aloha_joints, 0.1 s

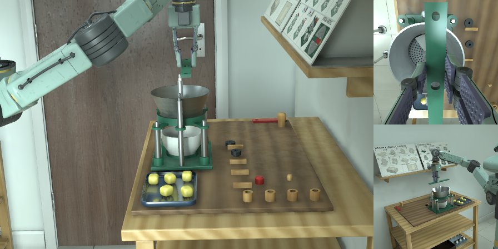R joints 25 117 -72 79 -66 111 -27, 710 176 287, 2 0 -100, 100 0 2, 25. Torso joints 618. Base. Camera 741 -1438 589, -2 96 -29, 100 1 -3
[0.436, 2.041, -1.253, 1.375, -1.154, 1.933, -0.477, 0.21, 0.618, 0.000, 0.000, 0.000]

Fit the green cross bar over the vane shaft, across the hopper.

[0.428, 2.043, -1.246, 1.412, -1.126, 1.929, -0.423, 0.01, 0.618, 0.000, 0.000, 0.000]
